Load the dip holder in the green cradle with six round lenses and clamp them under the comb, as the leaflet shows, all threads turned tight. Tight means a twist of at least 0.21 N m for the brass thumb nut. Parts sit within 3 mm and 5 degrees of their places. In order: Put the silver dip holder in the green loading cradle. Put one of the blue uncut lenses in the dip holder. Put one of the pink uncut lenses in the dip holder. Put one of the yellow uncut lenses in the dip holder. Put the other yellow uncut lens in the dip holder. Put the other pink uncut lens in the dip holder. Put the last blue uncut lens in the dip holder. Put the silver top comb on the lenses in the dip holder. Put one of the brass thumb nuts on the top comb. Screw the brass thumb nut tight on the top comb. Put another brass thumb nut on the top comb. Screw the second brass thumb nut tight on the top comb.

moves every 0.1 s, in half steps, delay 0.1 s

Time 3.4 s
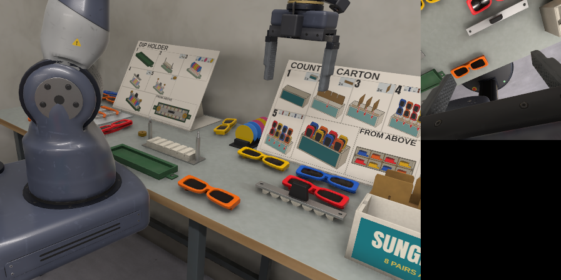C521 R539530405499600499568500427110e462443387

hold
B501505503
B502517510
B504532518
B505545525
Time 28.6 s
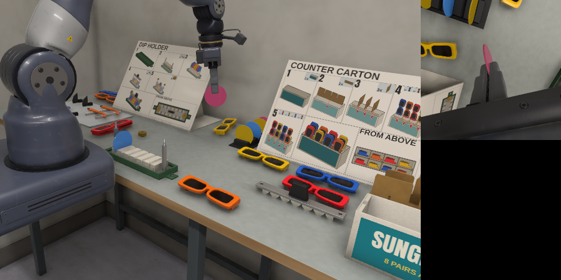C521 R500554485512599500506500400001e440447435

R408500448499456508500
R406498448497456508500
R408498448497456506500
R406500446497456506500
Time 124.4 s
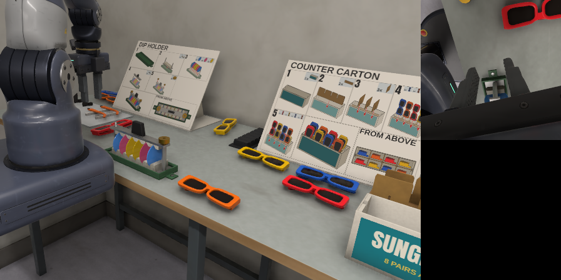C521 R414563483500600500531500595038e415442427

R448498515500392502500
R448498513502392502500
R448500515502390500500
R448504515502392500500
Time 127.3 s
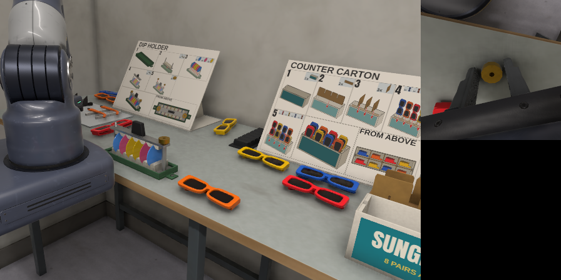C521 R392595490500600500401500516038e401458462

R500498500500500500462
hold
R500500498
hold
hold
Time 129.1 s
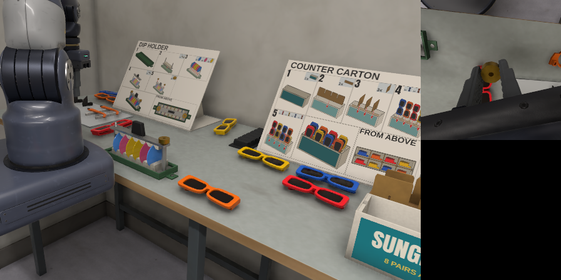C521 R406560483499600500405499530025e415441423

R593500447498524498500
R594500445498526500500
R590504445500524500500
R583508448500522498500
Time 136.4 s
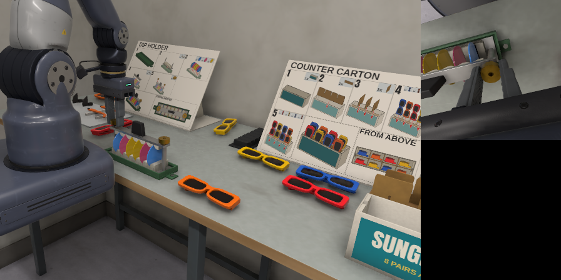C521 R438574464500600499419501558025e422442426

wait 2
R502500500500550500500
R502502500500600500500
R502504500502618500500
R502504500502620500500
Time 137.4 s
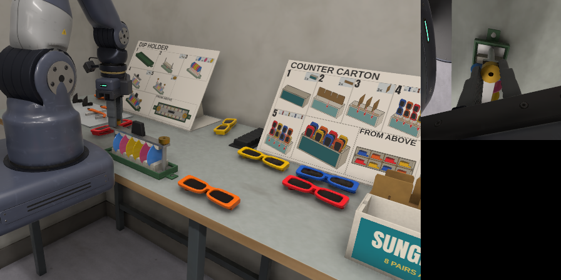C521 R438574464500600499541501591025e422442426

R502502498500618500500
R502502498500622500500
R502502498500622498500
R502502498500620498500
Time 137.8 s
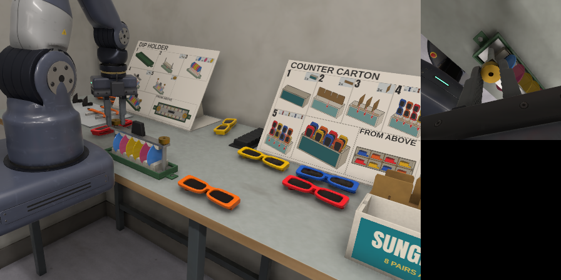C521 R438574464500600499597500526025e422442426

R502502498500620500500
R502502498500622500500
R502502498500622498500
R502502498500620498500
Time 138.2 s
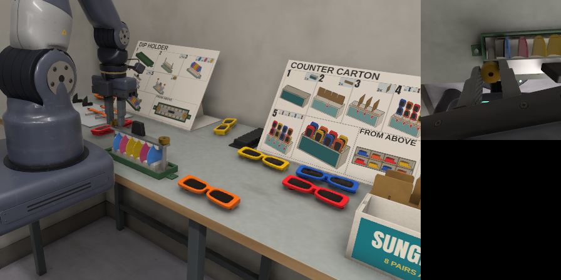C521 R438574464500600499580500440025e422442426

R502502498500620500500
R502502498500618500500
R502502498500620498500
R502502498500620500500
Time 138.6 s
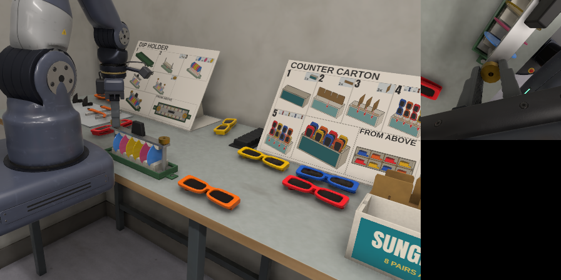C521 R438574464500600499504499400025e422442426

R502502498500622500500
R502502498500622500500
R500502498500620500500
R500502498500620500500
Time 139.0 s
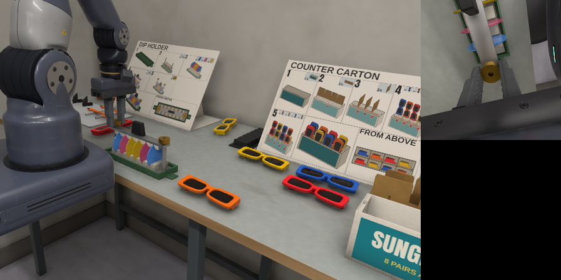C521 R438574464500600499425500434025e422442426

R500502498500622500500
R502502498500612500500
R502502498500570500500
R502502498500526500500
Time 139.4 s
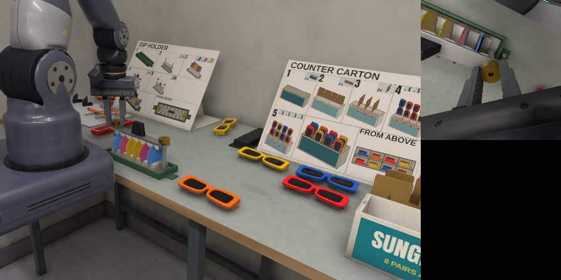C521 R438574464500600499401500511025e422442426

hold
hold
R502502498500500500510
R502502498500500500509
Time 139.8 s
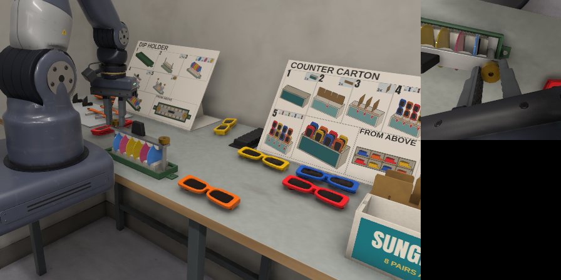C521 R438574464500600499401500516025e422442426

hold
R500500500
R500498500500474500500
R500496500500430500500
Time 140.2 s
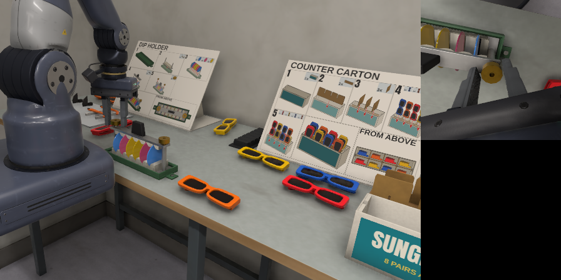C521 R438575464500600499401500514034e422442426

R500496500500400500500
R500498500500390500500
R502500498500386500500
R502500498500386500500
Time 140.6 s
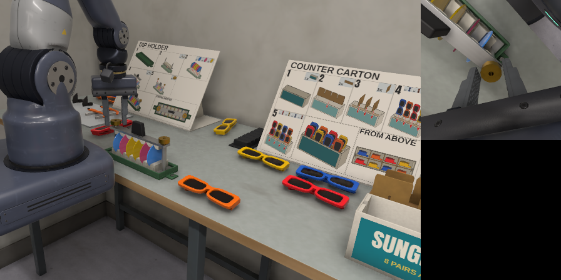C521 R438574464500600499417500444034e422442426

R500500498500388500500
R500500500500386500500
R500500500500386500500
R500500500500388500500
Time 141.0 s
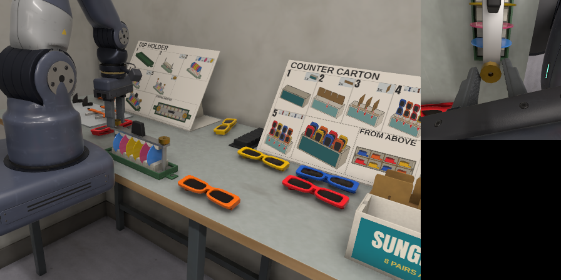C521 R438574464500600499488499401034e422442426

R500500498500390500500
R500500498498388500500
R502498500498388500500
R502498500500386500500
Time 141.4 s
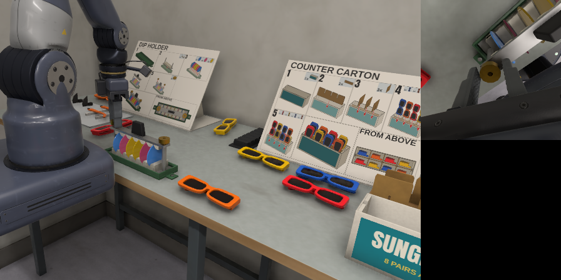C521 R438574464500600499566499425034e422442426

R500500498500388500500
R500500498500388500500
R500500500500386500500
R500500500500386500500
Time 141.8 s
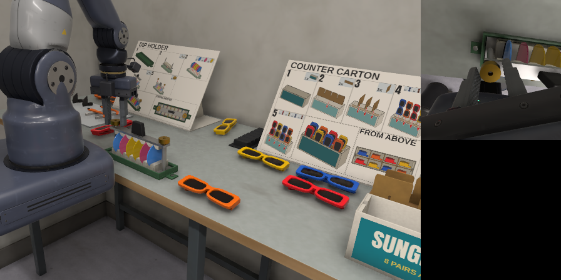C521 R438574464500600499600500500034e422442426

R500500498498388500500
R502500498498388500500
R502500500500386500500
R500498500500388502500
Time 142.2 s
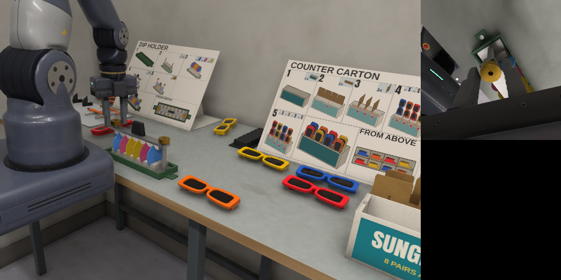C521 R438574464501600499567501575034e422442426

R500498498500388500500
R500500498500386500500
R500500498500388500500
R500500500500388500500
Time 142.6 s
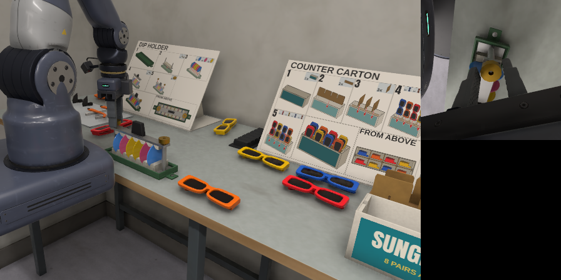C521 R438574464500600499489501599034e422442426

R500500500500412500500
R500500498500458500500
hold
hold
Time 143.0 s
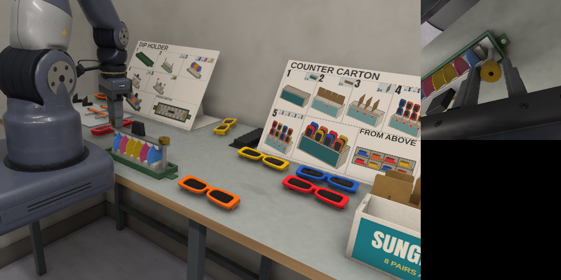C521 R438574464500600499442501581034e422442426

R502498500
R502498500500500500466
hold
hold
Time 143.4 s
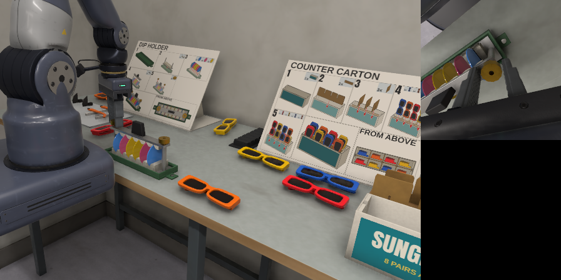C521 R438574464500600499442501581025e422442426

hold
hold
hold
R500500498500526500500
R500500498500570500500
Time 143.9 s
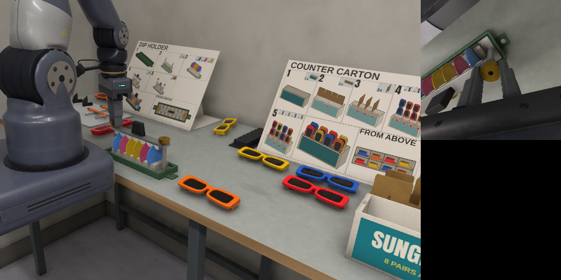C521 R438574464500600499448501586025e422442426

R500500498500600500500
R500500498500610500500
R500500498500612500500
R500500498500612500500
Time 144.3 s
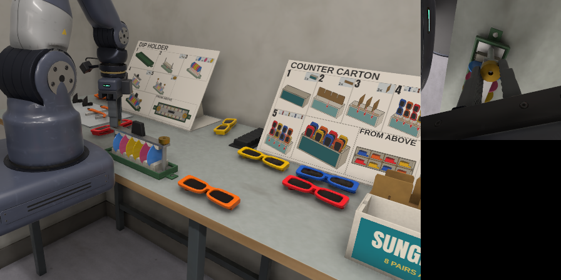C521 R438574464500600499525501597025e422442426

R500500498500612500500
R502502500500614500500
R502502500500612500500
R502502500500614498500
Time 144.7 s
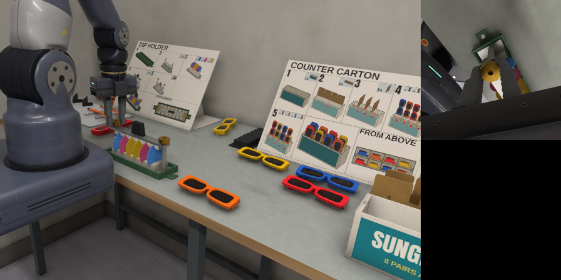C521 R438574464500600499589501546025e422442426

R502502500500612498500
R502502500502614500500
R502502500500612498500
R502502500500614498500
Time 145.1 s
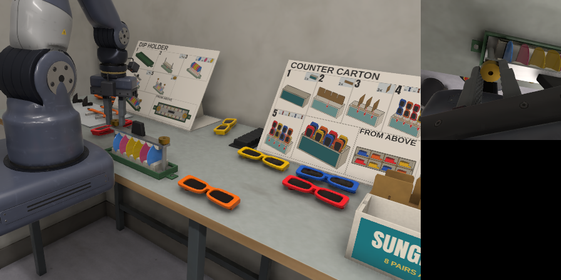C521 R438574464500600499593500463025e422442426

R502502500500612498500
R502502500500612498500
R502502498500614498500
R502502498500614498500
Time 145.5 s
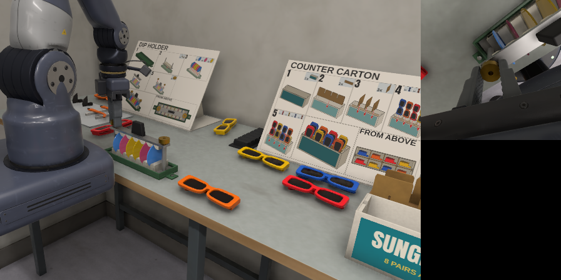C521 R438574464500600499535499406025e422442426

R502502498500614498500
R504502499500614498500
R504502499500612498500
R502502498500614498500
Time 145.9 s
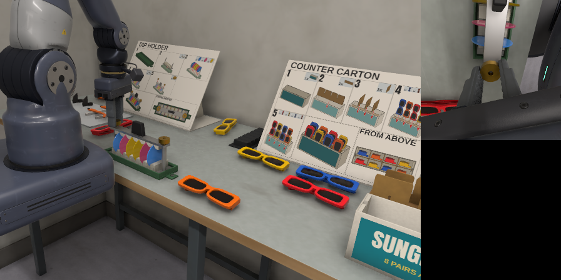C521 R438574464500600499453499412025e422442426

R502502498500614498500
R502502498500612500500
R502502498500614500500
R502502498498614498500
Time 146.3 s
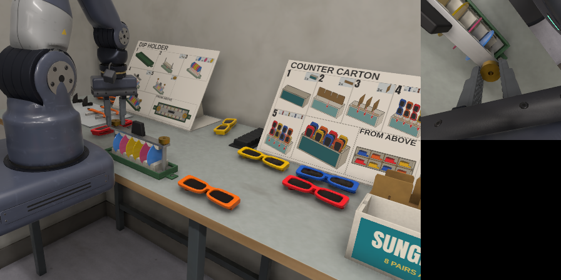C521 R438574464500600500403500477025e422442426

R502502498498586500500
R502502498500542500500
hold
hold
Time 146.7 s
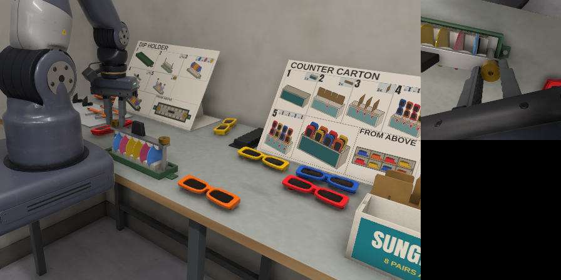C521 R438574464500600499401500516025e422442426

R502502498500500500510
R502502498500500500509
hold
hold
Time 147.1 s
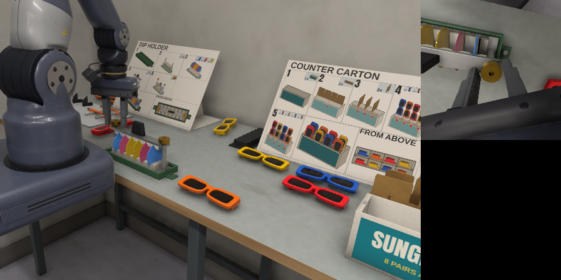C521 R438575464500600499401500517034e422442426

R500498498500492500500
R500498498500452500500
R500500500500410500500
R500500500500392500500
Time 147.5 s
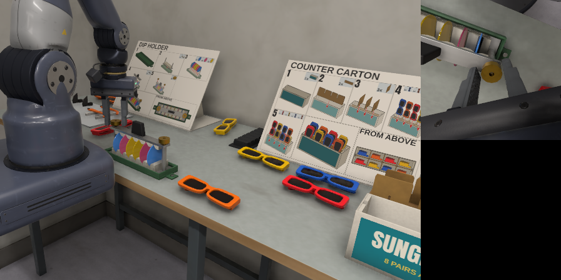C521 R438574464500600499402500482034e422442426

R500500500500390500500
R500500498500388500500
R502500498500386500500
R502498500500388500500
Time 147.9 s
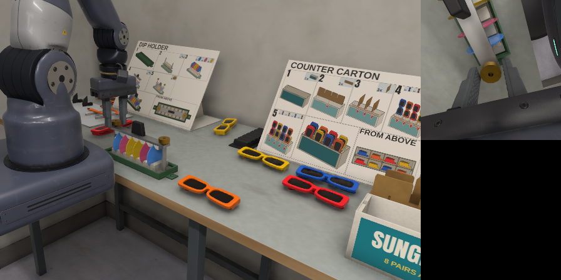C521 R438575464500600499448499415034e422442426

R500498500500388500500
R500500500500388500500
R500500498500388500500
R500500498500388500500
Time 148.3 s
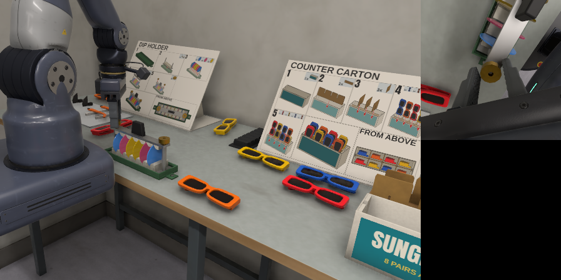C521 R438574464500600499529499404034e422442426

R500500498500388500500
R502500500498386500500
R502500500498388500500
R500500500500386502500
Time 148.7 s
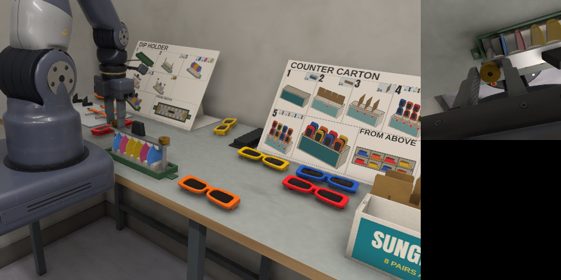C521 R438575464501600499591499458034e422442426

R500500498500388502500
R500500498500386500500
R500498500500386500500
R500498500500386500500
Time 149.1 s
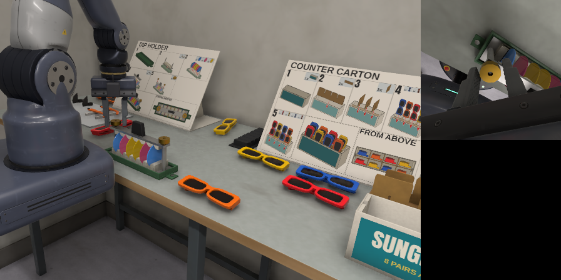C521 R438574464500600499591500540034e422442426

R502500500500388500500
R502500498500388500500
R500500498500388500500
R500500498500386500500
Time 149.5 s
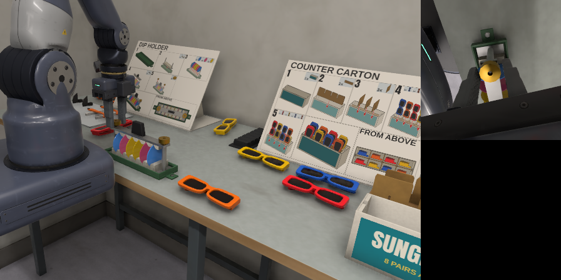C521 R438574464500600499530501595034e422442426

R500500500500388500500
R500500500500386500500
R500498498500394500500
R502498498500436500500
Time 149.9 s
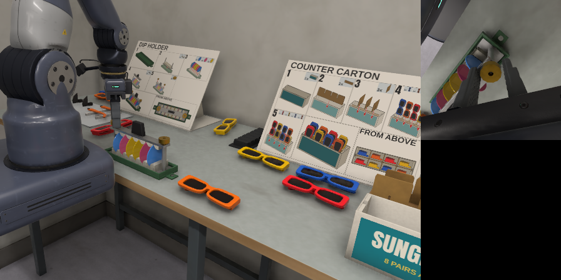C521 R438574464500600499450501587034e422442426

R502500500500478500500
R500500500
hold
hold
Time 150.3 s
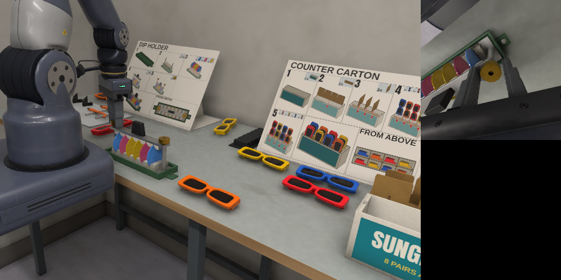C521 R438574464500600499442501581034e422442426

hold
R502500498500500500466
hold
R500500500
hold
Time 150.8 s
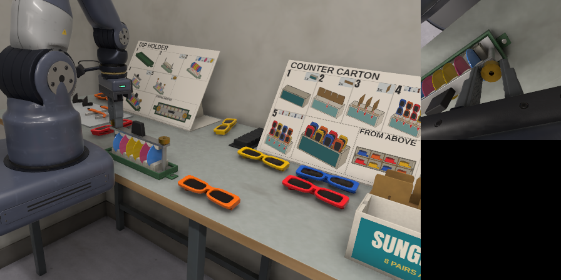C521 R438574464500600499442501581025e422442426

hold
hold
R500500498500524500500
R500500498500570500500
